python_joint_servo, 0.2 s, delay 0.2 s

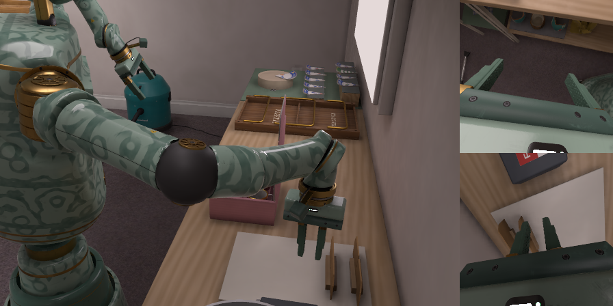R joints 92 60 -96 83 116 -99 2, 517 -422 141, -5 -6 -100, -79 61 0, 24. L joints 10 140 -47 142 7 -14 -90, 343 442 227, 52 2 -85, -43 -85 -28, 110. Torso joints 294. Base. Camera 131 -1044 726, 29 84 -46, 95 -33 0
right.servo_j([1.614, 1.043, -1.672, 1.456, 2.022, -1.721, 0.038])
right.gripper.move(0.024)
left.servo_j([0.167, 2.440, -0.819, 2.472, 0.126, -0.236, -1.575])
left.gripper.move(0.110)
torso.move(0.294)
base.move(0.000, 0.000, 0.000)

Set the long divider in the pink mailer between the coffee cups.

right.servo_j([1.615, 1.044, -1.673, 1.458, 2.022, -1.723, 0.041])
left.servo_j([0.170, 2.439, -0.823, 2.473, 0.124, -0.235, -1.576])
base.move(0.018, -0.021, 0.138)
